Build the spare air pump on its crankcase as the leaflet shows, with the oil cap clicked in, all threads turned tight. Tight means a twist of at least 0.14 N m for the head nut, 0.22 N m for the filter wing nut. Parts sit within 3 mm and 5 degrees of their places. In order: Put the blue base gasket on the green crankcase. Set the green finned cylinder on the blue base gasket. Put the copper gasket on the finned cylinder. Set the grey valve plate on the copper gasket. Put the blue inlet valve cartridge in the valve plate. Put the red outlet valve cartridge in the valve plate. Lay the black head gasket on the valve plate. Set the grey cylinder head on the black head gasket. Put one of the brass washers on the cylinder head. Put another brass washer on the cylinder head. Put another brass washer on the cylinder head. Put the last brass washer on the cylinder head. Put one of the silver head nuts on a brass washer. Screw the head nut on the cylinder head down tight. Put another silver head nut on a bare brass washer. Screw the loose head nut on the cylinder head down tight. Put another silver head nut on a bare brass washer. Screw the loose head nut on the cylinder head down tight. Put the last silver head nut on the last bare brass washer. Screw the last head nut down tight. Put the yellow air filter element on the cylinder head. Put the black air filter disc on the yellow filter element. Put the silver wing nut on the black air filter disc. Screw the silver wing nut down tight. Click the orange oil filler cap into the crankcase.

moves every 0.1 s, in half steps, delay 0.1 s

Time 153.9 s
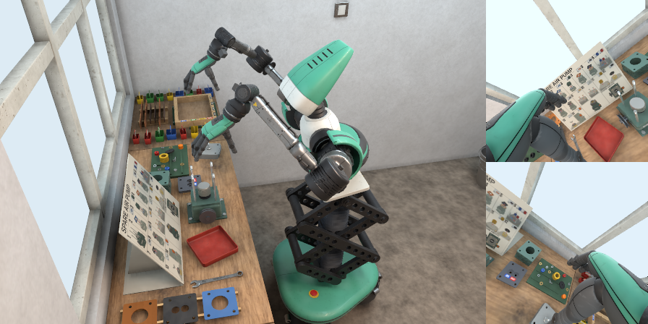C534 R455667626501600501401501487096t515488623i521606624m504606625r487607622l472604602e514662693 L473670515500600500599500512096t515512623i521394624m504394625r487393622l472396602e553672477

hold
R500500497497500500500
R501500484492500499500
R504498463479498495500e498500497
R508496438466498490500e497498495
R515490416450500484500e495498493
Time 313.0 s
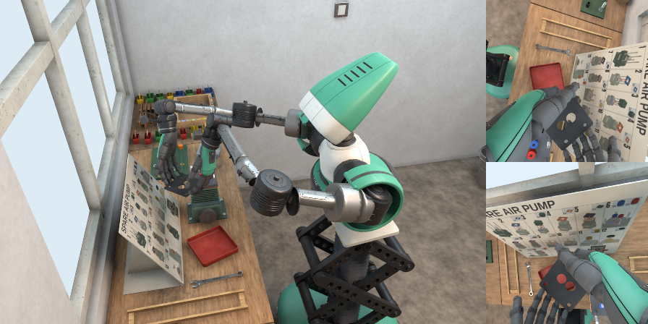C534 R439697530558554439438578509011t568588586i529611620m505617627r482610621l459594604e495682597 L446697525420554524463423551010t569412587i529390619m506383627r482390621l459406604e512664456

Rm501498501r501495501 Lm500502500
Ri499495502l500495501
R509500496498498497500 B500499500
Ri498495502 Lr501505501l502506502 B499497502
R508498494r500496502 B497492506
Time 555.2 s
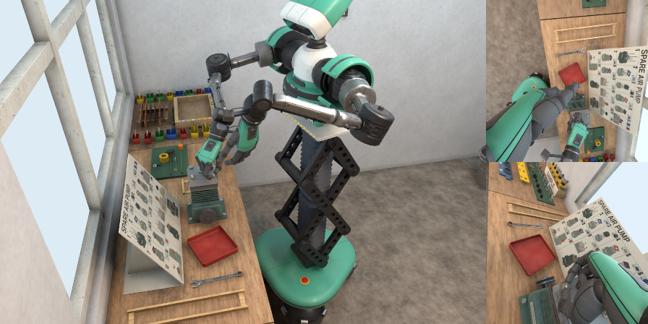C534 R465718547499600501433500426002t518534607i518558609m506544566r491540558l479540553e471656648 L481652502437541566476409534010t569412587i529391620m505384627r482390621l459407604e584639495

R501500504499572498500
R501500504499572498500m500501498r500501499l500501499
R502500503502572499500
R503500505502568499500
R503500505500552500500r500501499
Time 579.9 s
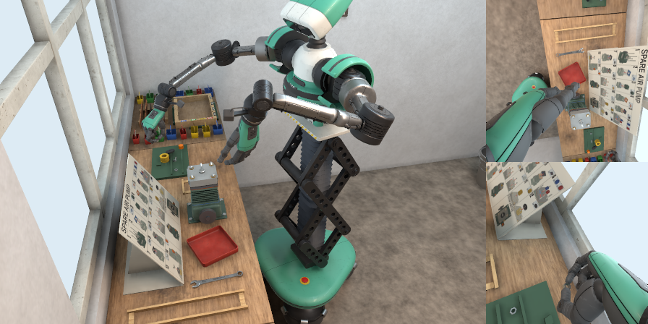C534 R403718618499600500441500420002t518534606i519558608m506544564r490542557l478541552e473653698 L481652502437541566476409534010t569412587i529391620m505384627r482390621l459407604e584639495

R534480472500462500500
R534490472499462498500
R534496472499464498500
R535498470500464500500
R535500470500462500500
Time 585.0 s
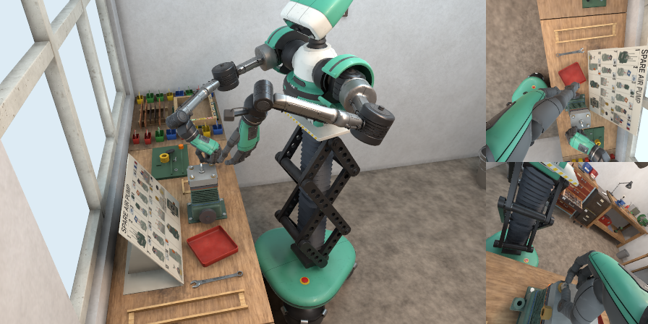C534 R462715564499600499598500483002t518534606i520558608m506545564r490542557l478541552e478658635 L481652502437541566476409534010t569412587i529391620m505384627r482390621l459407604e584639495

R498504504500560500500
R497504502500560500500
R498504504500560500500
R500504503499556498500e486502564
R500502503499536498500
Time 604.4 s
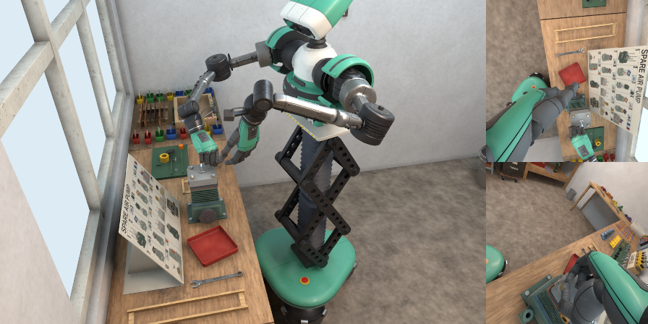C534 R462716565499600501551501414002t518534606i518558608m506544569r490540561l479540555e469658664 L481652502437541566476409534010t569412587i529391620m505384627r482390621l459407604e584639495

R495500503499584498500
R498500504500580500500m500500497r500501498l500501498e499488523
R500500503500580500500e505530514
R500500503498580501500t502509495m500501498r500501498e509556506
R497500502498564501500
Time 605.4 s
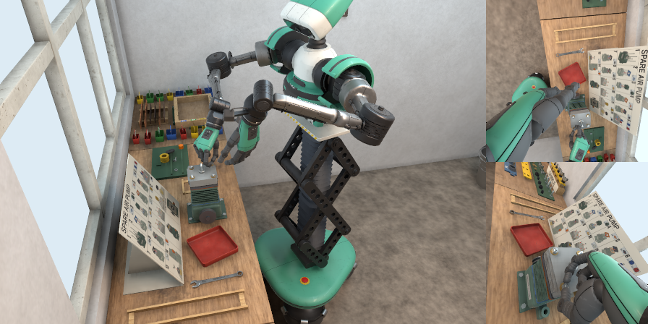C534 R462716566499600500447500415002t519534607i518557608m506545563r490542556l478541551e469660672 L481652502437541566476409534010t569412587i529391620m505384627r482390621l459407604e584639495

Rt500506497i501493496r500501500
R498502504500496500500t500502499i501497499r501500500
R500500503500490500500t499500500i500501500r500499500
R500502503502464499500t499499500r500499500e497484509
R500502500502434499500t499498500i499502500
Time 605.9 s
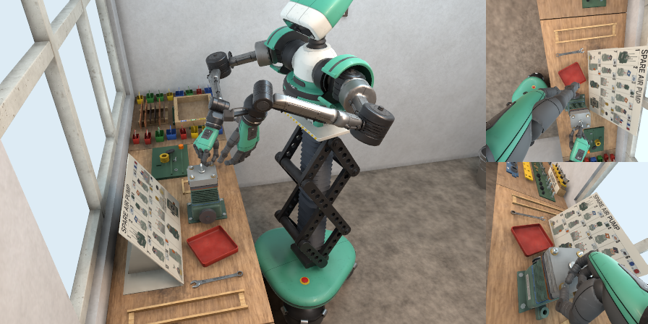C534 R462716566500600500452500412003t520534607i518558608m506545563r490542556l478542551e469658673 L481652502437541566476409534010t569412587i529391620m505384627r482390621l459407604e584639495

R500502500500418500500t500496500i499502500
R500502500498416501500t500494501i499506500m500500501r500500501l500500501
R502500499497416500500t499497500i499506499m500499505r500499502l500499504
R503498498499412498500t499500500m500498507r500499506l500499503
R503498498500404500500t498502499i500501499m500499507r500499504l501498505
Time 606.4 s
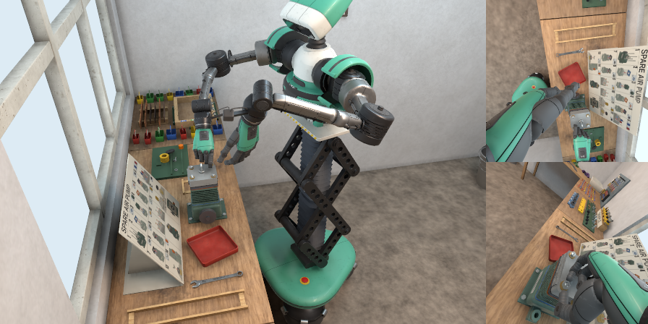C534 R462717566500600500523500403011t519528607i517565608m506544566r490541558l478541553e469660669 L481652502437541565476409534010t569412587i529391620m505384627r482390621l459407604e584639495

R503500498500396500500i500499500m500500506r500500503l500500503
R503500498499390498500r500500502l500500503
R504502499499384498500r500500502l500500502e530486375
R504500499500382500500i500499500m500500501r500500502
R503498500501394502500m500500501r500500502l501500501
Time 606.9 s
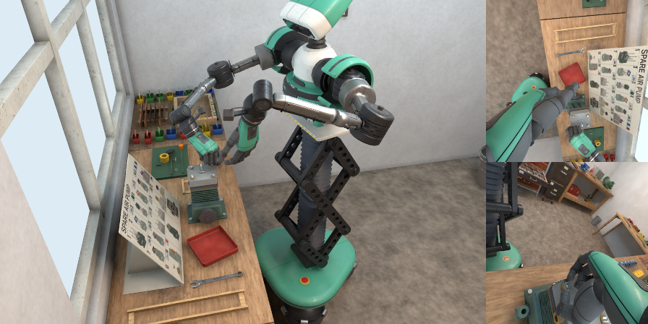C534 R462717565501600499594499466009t517530606i517565608m506543573r490541563l478540558e475660640 L481652502437541565476409534010t569412587i529391620m505384627r482390621l459407604e584639495

R504498502501436502500r500500502l501500501
R501498502r500500502
R498500504501496502500l500499501
hold
R498500501
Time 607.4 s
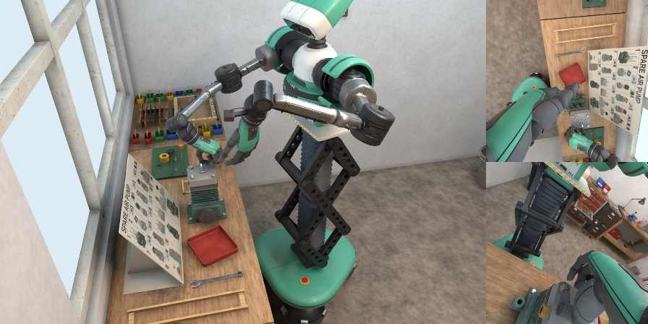C534 R463716565501600499600499505009t517530606i518564608m506543574r490540565l479539559e481658629 L481652502437541566476409534010t569412587i529391620m505384627r482390621l459407604e584639495

Rt500503500i500497500
R500500497501502502500t500505500i501495500
R500500500501504502500i501495500
R498500501500506500500t500498500i501495500
R501500502500514500500i500495500e487496519
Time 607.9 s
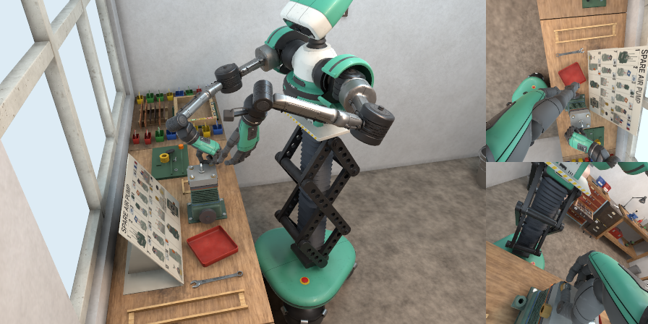C534 R462716565500600500600500503004t517533607i518560608m506543574r490541566l478539560e481658630 L481652502437541566476409534010t569412587i529391620m505384627r482390621l459407604e584639495

R500498500500530500500t500498500i500499500
R497498500500548500500t500504498i500497497m500500499r500500499l501500499
R496500501498572501500t501509496i501493495m500500497r500500497l501500497
R496500501498592501500t501511495i502491494e458514615
R495498503500600500500t501509496i502491495m500500497r500500497l501500497
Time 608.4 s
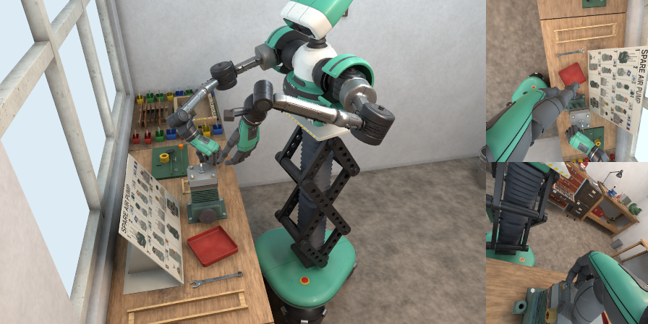C534 R463717565499600500595501468002t517533605i518558607m506543573r490540565l479539558e474659642 L481652502437541566476409534010t569412587i529391620m505384627r482390621l459407604e584639495

R495498503499600498500t501509496i502489495m500500497r500500497l501501497
R495498503497600500500m500500497e483486595
R495498503498600501500i502489494m500500497r500500497l500500498
R498500504500592500500m500500497r500501497l500500498
R498500504499582498500
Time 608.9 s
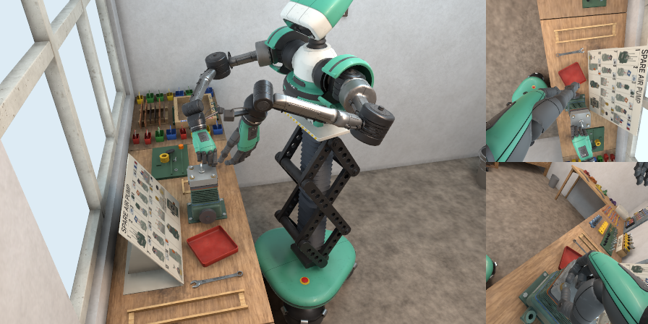C534 R462717565499600501525501403001t518534606i519558608m506543567r490540560l479540554e468655670 L481652502437541566476409534010t569412587i529391620m505384627r482390621l459407604e584639495

R498500504499580498500m500500497r500501498l500501498e502500523
R498500504498584501500e506532513
R498498504500580503500i501489493m500501498r499501498
R498498504500558503500
R497498502500532500500m500501499r499501499l500501499
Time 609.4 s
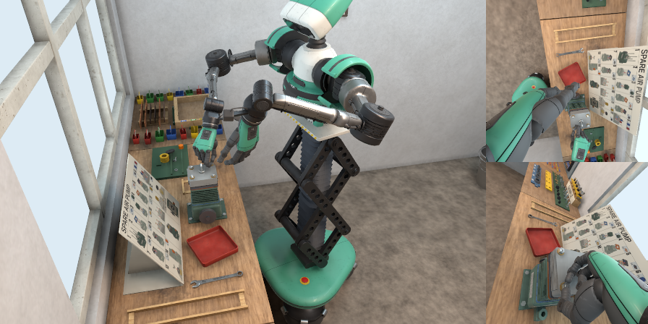C534 R462717566500600500460500408001t518534606i519558608m506544564r490541557l479540552e469658673 L481652502437541566476409534010t569412587i529391620m505384627r482390621l459407604e584639495

R497498502500514500500
hold
hold
R497498502501496502500t500508496r500501500
R497498502501488502500t500504498i501495497
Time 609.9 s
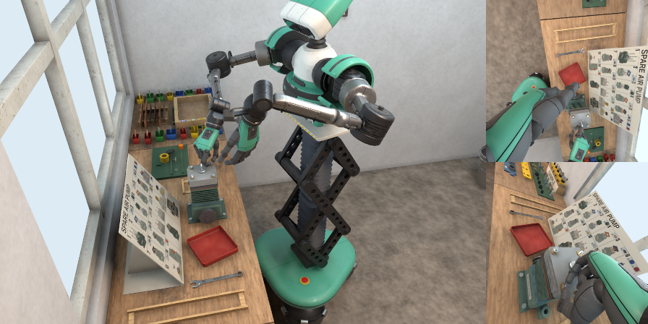C534 R462717566500600500447500415002t519534606i518558608m506545563r490542556l478541551e469659672 L481652502437541566476409534010t569412587i529391620m505384627r482390621l459407604e584639495

R498500501500460500500t500499500i500501500r500499500e497482509
R498500501500432500500r500499500
R498500501500418500500t500498500i500502500
R500500500500416500500t500497500i500502500
R502498499498416501500t500495500i500503499
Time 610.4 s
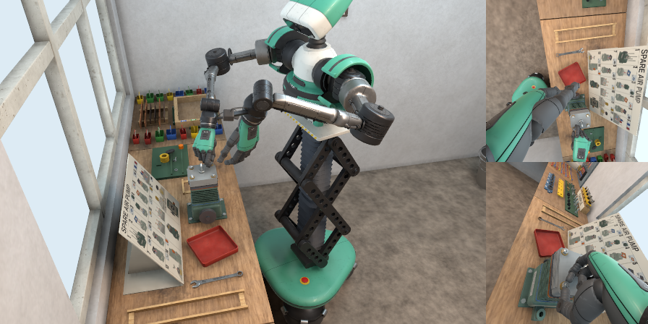C534 R462717566500600501494501400005t519533606i518561609m506545563r490542556l478541551e468656672 L481652502437541565476409534010t569412587i529391620m505384627r482390621l459407604e584639495

R502500499499412498500t500498500
R502500499499404498500t500499500i500502499
R503500498499394498500i499502500m500499503r500499502l500499501
R503500498498388501500t499500500m500500506r500497503l500498505
R503500498498384501500m500499507r500499506l500499504e530486375
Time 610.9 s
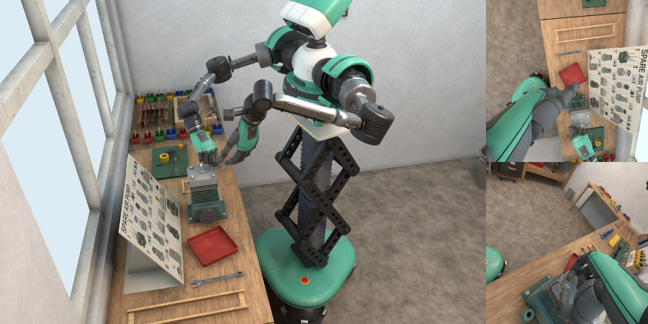C534 R462717566500600500573500432009t519530606i518564608m506544565r490541557l478541552e471662654 L481652502437541565476409535010t569412587i529391620m505384627r482390621l459407604e584639495

R504500499500384500500t499500501m500500506l501499503
R506498501500398500500i500499500m500500505r500500503l501500502
R506498501501440502500r500500502
Rm500500502r500500502l500500502
Rr500500502
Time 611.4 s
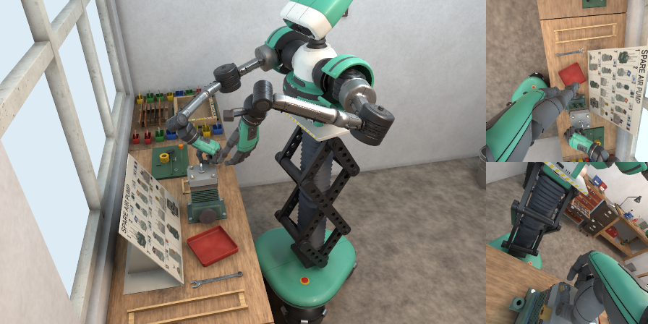C534 R463717565501600499600499503009t518530607i518564608m506544573r490540563l479540556e480658630 L481652502437541566476409534010t569412587i529391620m505384627r482390621l459407604e584639495

Rm500500501r500500502l500500502
Rr500500502
Rt500501500i500499500l501500502
Rt500505500i501495500
R500500500
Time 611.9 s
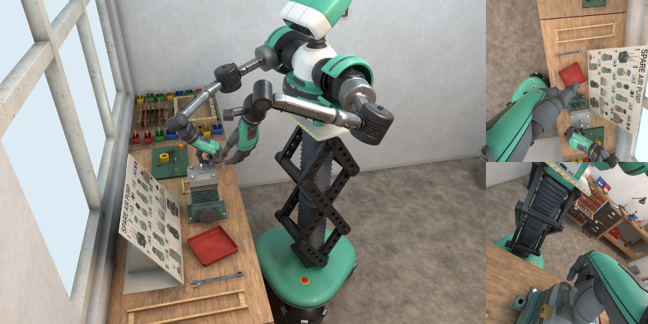C534 R463717565500600499600500504009t518530607i518564608m506543574r490540566l478539559e480658630 L481652502437541565476409534010t569412587i529391620m505384627r482390621l459407604e584639495

R498500501500504500500t500503500i501495500
R498500501500510500500t500498499i500495500e492496510
R500500500500524500500i500495500e480498531
R500498500500540500500t500500499i500499499
R497500502500562500500t500505498i501496497m500500498r500500498l500500499
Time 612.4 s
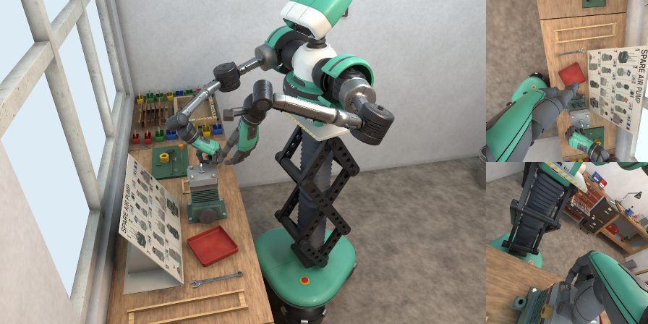C534 R463717565500600500600500492005t518531606i518557609m506544574r490540566l479539560e477658636 L481652502437541566476409534010t569412587i529391620m505384627r482390621l459407604e584639495

R494500502500584500500t501510496i502493495m500500497r500500497l500500497
R494498502500598500500t501510495i502490494m500500497e465508614
R494498502498602501500t501509496m500500497r500500497l501500497
R495498503498600501500t501509496i502488494m500500497r500500497l501501498
R495498503497598500500i502488493m500500497l501501498e487476582
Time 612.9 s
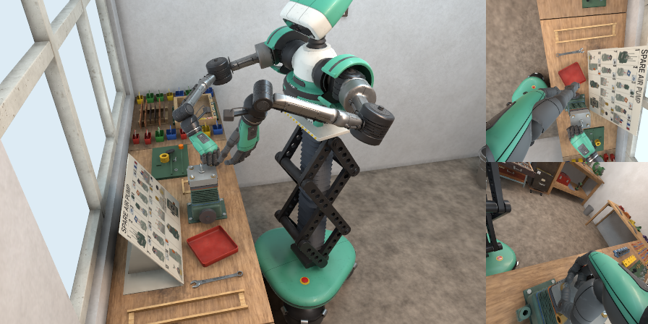C534 R462717565499600501570501429002t518534605i519558608m506544571r490540563l479539557e470660658 L481652502437541566476409534010t569412587i529391620m505384627r482390621l459407604e584639495

R495500503499592498500m500500497r500500497l500500498
R498500504499584498500m500500497l500500498
R498500504498580501500e498482528
R496500505498582501500m500500497r500501498l500501498e504522519
R496500505498586501500e510556508
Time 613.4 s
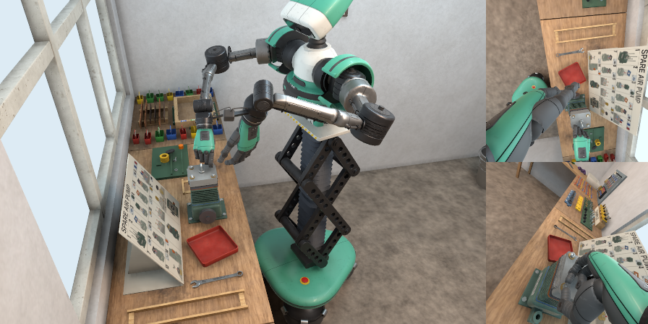C534 R462717566500600501489501401002t518534606i518558609m506544566r490540559l479540553e468655673 L481652502437541566476409534010t569412587i529391620m505384627r482390621l459407604e584639495

R495498503498572501500
R495498503498546501500m500501498r500501499l500501499
R495498503500522500500
hold
Rr499501499
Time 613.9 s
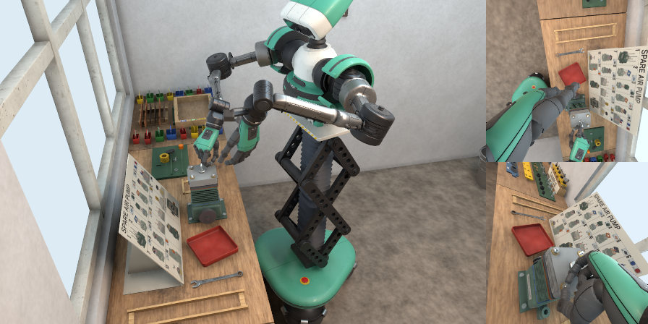C534 R462717566500600500447500415002t519534606i518558608m506545563r490541557l478542551e469661672 L481652502437541566476409534010t569412587i529391620m505384627r482390621l459407604e584639495

hold
Rt499508496i502489493r500501499
R497498502501498502500t500504498i501495497
R497498502501494502500t500499500i501500500r500499501
R497500502500468500500i500501500r500499501
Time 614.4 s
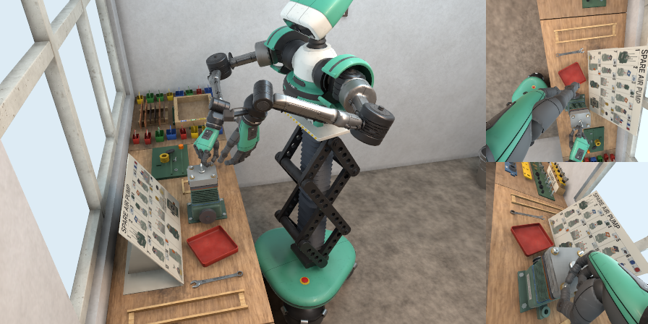C534 R462717566500600500447500415002t519534606i518558608m506545562r490542556l478542551e469661672 L481652502437541566476409534010t569412587i529391620m505384627r482390621l459407604e584639495

R498500501500436500500t500498500i500502500e496482512
R500500500500418500500t500497501i499503500
R499498498498416501500t500495500i500504499
R500500497497416500500t500498500i500504499
R502500499499414498500
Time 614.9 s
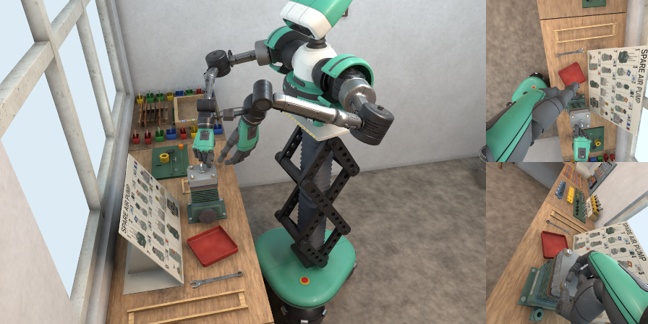C534 R461717566499600501506501400009t519530606i518562608m506545562r490541557l478542551e469659671 L481652502437541565476409534010t569412587i529391620m505384627r482390621l459407604e584639495

R503500498500404500500t499501500i499502500m500499505r500499502l501498502
R503498498500396500500t499500500i499500500m500499506r500499506l500499503
R503500498499390498500m500501507l501498506
R504500499499386498500m500500506l500499505
R506502501500382500500m500500505r500500502l500500503e541470362
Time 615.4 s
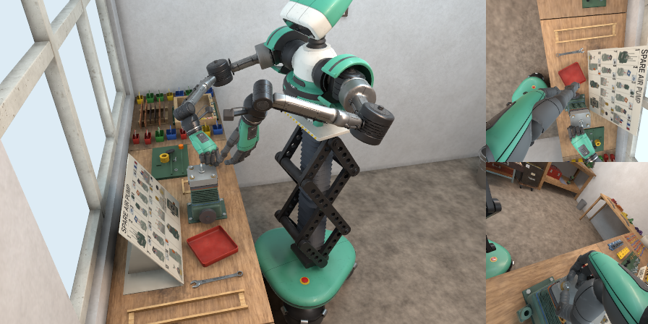C534 R462717565500600500583500445010t518530606i518564608m506544569r490540562l479540556e473662648 L481652502437541565476409535010t569412587i529391620m505384627r482390621l459407604e584639495

R504498499501390502500m500500502r500500502l500500502
R503496500501430502500m500500502r500500502
R503496500501474502500r500500502
R498500504l500500501
hold
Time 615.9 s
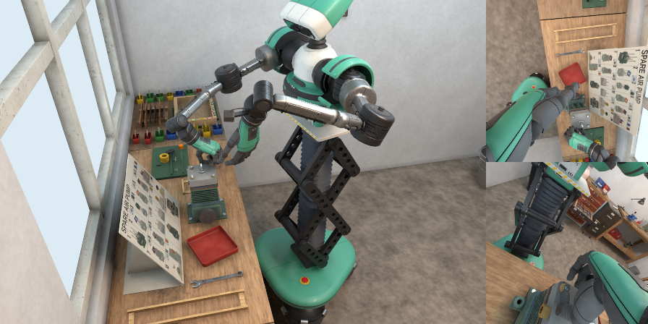C534 R463716565501600499600499505009t518530606i518564608m506544573r490540565l479539559e481658629 L481652502437541566476409534010t569412587i529391620m505384627r482390621l459407604e584639495

Rt499503500i500497500
Rt500505500i501495500
R499500498500502500500t500504500i501495500
R500500500500506500500t500502500i501495500
R501500502500514500500t500497500i501495500
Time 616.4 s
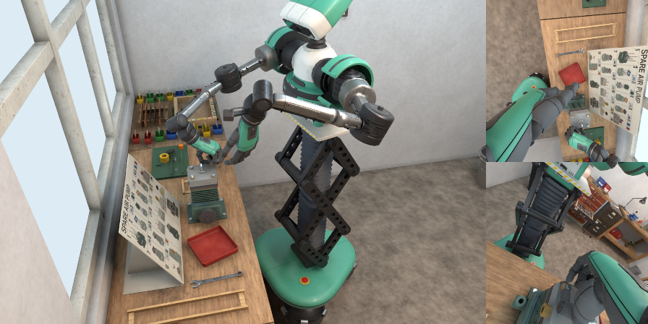C534 R462717565500600500600500504004t518533606i518560608m506544574r490540566l478540559e481658629 L481652502437541566476409534010t569412587i529391620m505384627r482390621l459407604e584639495

R500498500500528500500i500495500
R497498500500546500500t500501499i500498499e470506558
R496500501500570500500t501507497i501495496m500500498r500501498l501500498
R494500502500590500500t501511496i502492494m500500497r500500497
R494498502498600501500t501510496i502490494m500500497l501500497e466508616
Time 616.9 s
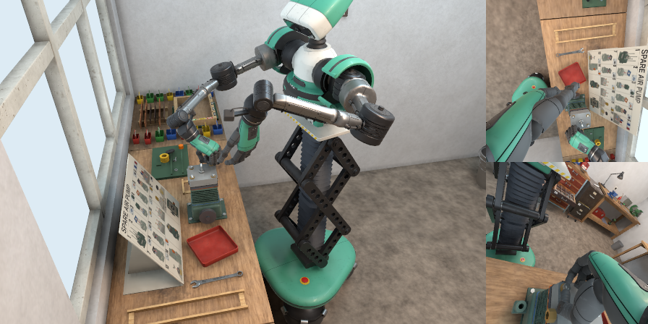C534 R463717565500600500592500462003t518533606i519557608m507544573r490541565l479540558e473661648 L481652502437541566476409534010t569412587i529391620m505384627r482390621l459407604e584639495

R495498503498602501500t501510496i502488493m500500497r500500497
R495498503500602500500m500500497r500500497l500500498
R495500503500600500500m500500497r500500497l500500498e489476578
R497500502499592498500m500500497r500500497l500500498
R498500504497584500500e496478539
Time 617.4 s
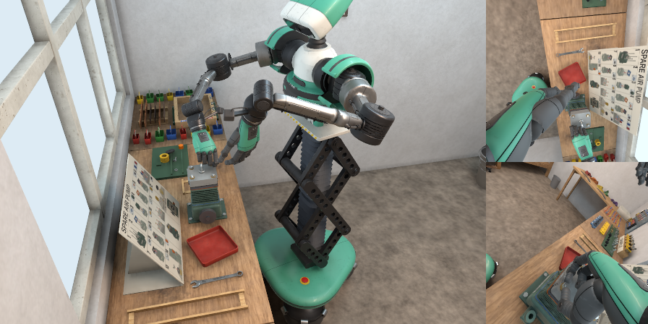C534 R462717565499600501526501404001t519534606i521558609m507544568r490540560l479540555e468657670 L481652502437541566476409534010t569412587i529391620m505384627r482390621l459407604e584639495

R498500504498584501500t500509495m500500497r500501497l500501498e504516527
R498500504500588500500e512552514
R498500504500582500500m500500497l500501498
R497498502498558501500m500501498r499501499
R497498502498532501500
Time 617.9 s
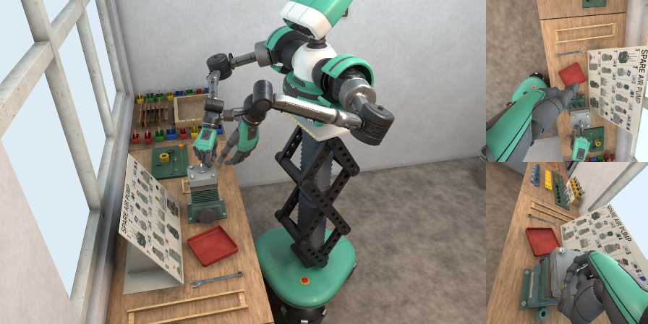C534 R462717566500600500455500411001t518534606i521557609m507544564r491541557l479541552e470663672 L481652502437541566476409534010t569412587i529391620m505384627r482390621l459407604e584639495

Rr499501499l500501499
hold
R497498502501500502500
hold
hold
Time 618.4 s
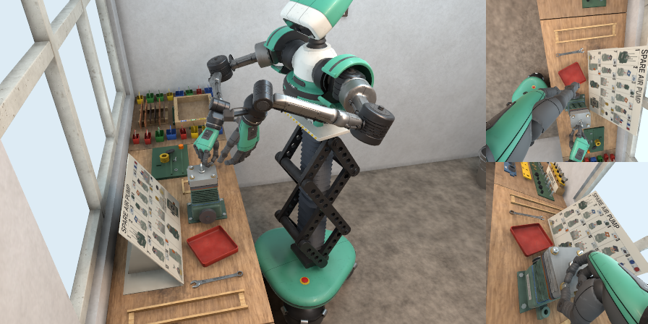C534 R462717566500600500447500415002t518534606i521557609m507545563r490542556l478542551e470664672 L481652502437541566476409534010t569412587i529391620m505384627r482390621l459407604e584639495

R497498502500496500500t501506497i500492495r500501500
R497498502500486500500t500501499i500499499r500501500
R498500501500458500500t500499500i500501500r500499500
R500500500500428500500t499498500i500502500r500499500e494478509
R500500500500414500500t499497501i500502500
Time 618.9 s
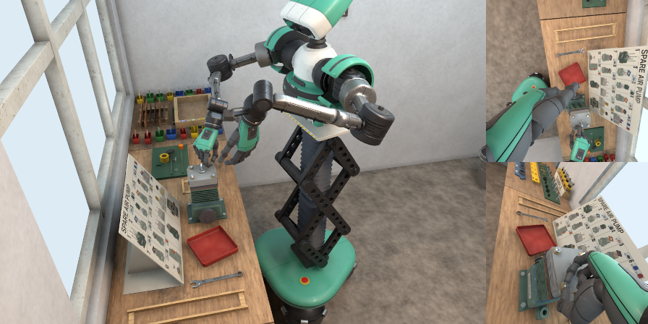C534 R462717566500600500459500409002t519534606i521558609m507545563r490542556l478542551e470663673 L481652502437541566476409534010t569412587i529391620m505384627r482390621l459407604e584639495

R500500500500412500500t500497500i500502499
R502500499500410500500t500496500i499505499m500499503r500499502l500499502
R502500499499406498500t500498500i499505499m500500506r500499506l500499503
R502498499499400498500i497503499m500500506l501498506
R503498498499392498500t499501500m500500506
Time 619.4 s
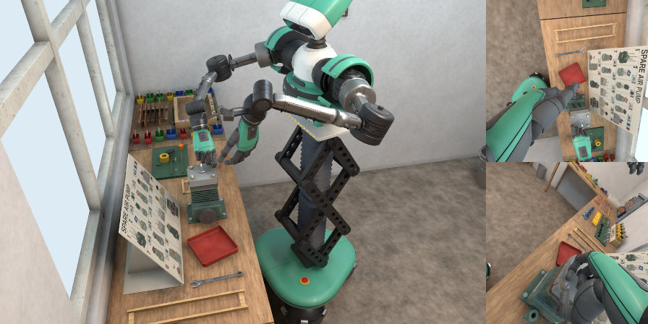C534 R462717566500600501538501407010t518529606i520564608m507544566r490540558l478541553e470663667 L481652502437541565476409534010t569412587i529391620m505384627r482390621l459407604e584639495

R503500498500386500500i498499500m500499505r500500502l500500503
R505504497500384500500i500499500m500499504r500500502l500500502e532472368
R506502498500384500500r500500502l500500502
R503496500500408500500r500500502
R504496502501454502500m500500501r500500502
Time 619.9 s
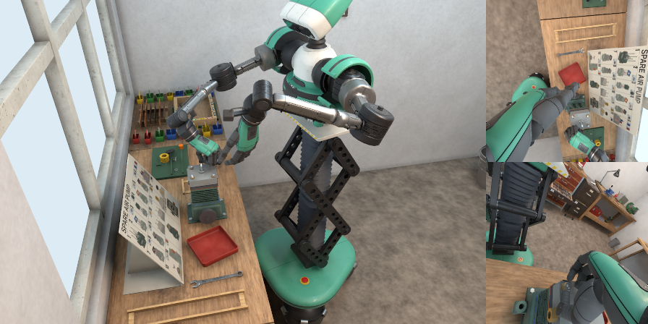C534 R463717565501600499600499493009t517530606i518565608m507543573r490540564l478540558e480659631 L481652502437541565476409534010t569412587i529391620m505384627r482390621l459407604e584639495

R500498503
Rr500500501l500499501
hold
Rt500505500i500495500
hold
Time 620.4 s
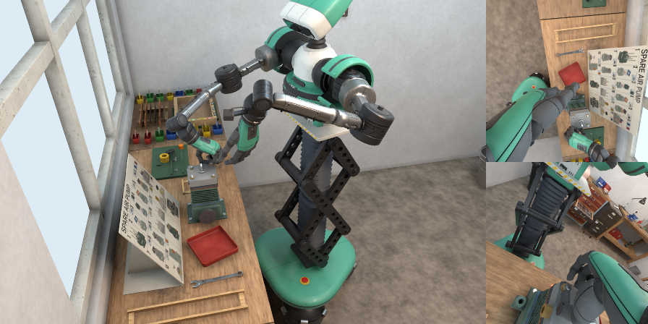C534 R463717565500600499600500505009t517530606i518564608m507543574r490540566l478539560e481658629 L481652502437541565476409535010t569412587i529391620m505384627r482390621l459407604e584639495

R500500500500504500500i500495500l501500500
R500500500500508500500t500497500i501495500
R501500502500520500500t500497500i501495500
R500498500500536500500i500497500
R496500501500558500500t500504499i500498498m500500499r500500499l500500499e465510573
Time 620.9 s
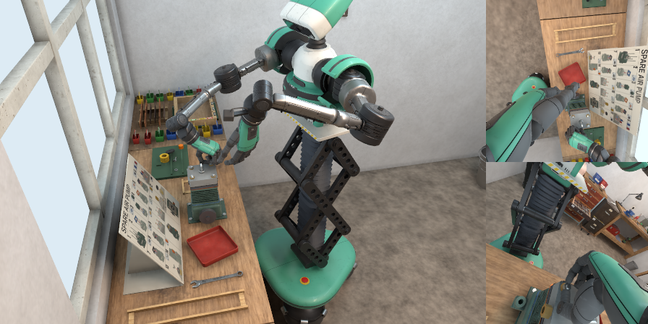C534 R463717565500600500600500497004t517531606i519557608m507543574r490540566l479539560e479659632 L481652502437541566476409534010t569412587i529391620m505384627r482390621l459407604e584639495

R496500501500582500500t501508496i501494495m500500497r500500497l500500497
R494500502500596500500t501511495i502490494l501500497
R494498502498602501500i502490494m500500497r500500497e472510614
R495498503498602501500t501510496i503488494m500500497r500500497l501501497
R496498505500602500500m500500497
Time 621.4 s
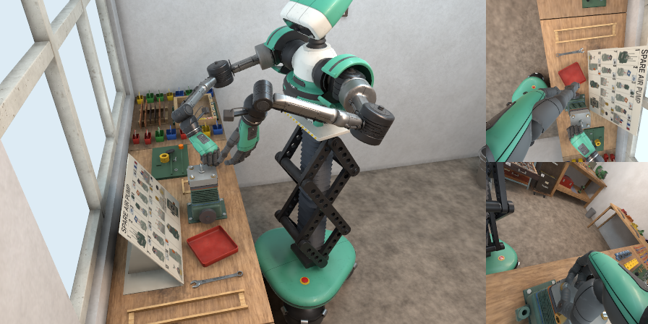C534 R462717565499600500566501425002t518534605i518558608m507543571r490540563l479539557e470662662 L481652502437541566476409534010t569412587i529391620m505384627r482390621l459407604e584639495

R496502505499598498500i501488493m500500497r500500497e490476570
R498502504499590498500m500500497r500501497l500500498
R498502504499586498500e501502533
R496502505500590500500m500500497r500501497l500500498e512550521
R496502505498590501500e515560504
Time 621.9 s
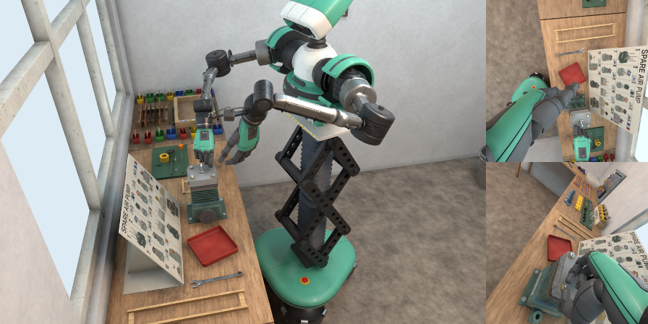C534 R462717565500600501487501401001t518534606i518558609m507544566r490541558l479540553e470662673 L481652502437541566476409534010t569412587i529391620m505384627r482390621l459407604e584639495

R495500503498568501500
R495500503498540501500m500501498r499501499l500501499
R497500502501518502500
hold
Rt500510495r500502499l500501499
